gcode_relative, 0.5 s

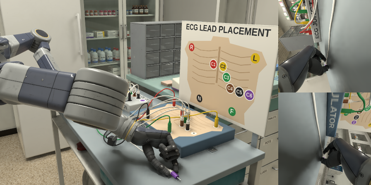R 474 -378 10, 1 -82 -58, 100 -2 5, 4, tips 13 33 124, 15 61 126, 6 44 74, -10 40 66, -21 40 60. L 464 293 11, 13 81 -57, -99 12 -5, 5, tips 14 -33 124, 16 -62 125, 7 -43 74, -9 -40 66, -21 -39 60. Base. Camera 108 -844 422, 48 82 -31, 86 -51 -1

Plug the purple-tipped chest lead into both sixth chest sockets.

T1 G91 G1 X0.0 Y0.0 Z0.0 A0.0 B0.0 C0.0 S0.0
T1 M100 (thumb) 0.0 5.0 -0.2
T1 M100 (index) 0.6 -5.5 0.0
T2 G91 G1 X0.0 Y0.3 Z-0.5 A0.0 B0.0 C0.0 S0.3
T2 M100 (thumb) 1.1 -10.2 -3.1
T2 M100 (index) 1.9 11.1 -3.1
T2 M100 (middle) 0.1 0.0 -4.1
T2 M100 (ring) -0.3 0.0 -4.2
T2 M100 (little) 0.8 -0.9 -4.1
